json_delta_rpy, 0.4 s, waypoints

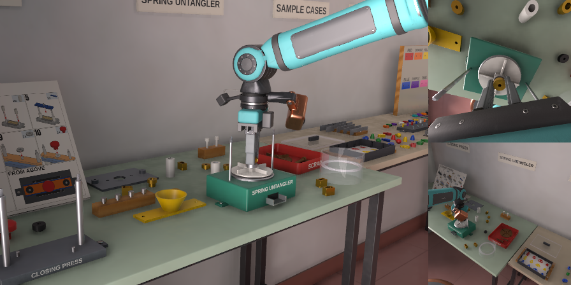R 545 129 98, 0 0 -100, 46 -89 0, 23. Camera -207 982 396, 70 -68 -23, -69 -72 2

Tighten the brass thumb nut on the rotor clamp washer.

{"arm": {"position": {"x": 0.4, "y": -0.4, "z": -0.1}, "rotation": {"roll": 0.0, "pitch": 0.1, "yaw": 22.4}, "grip": 0.35}}
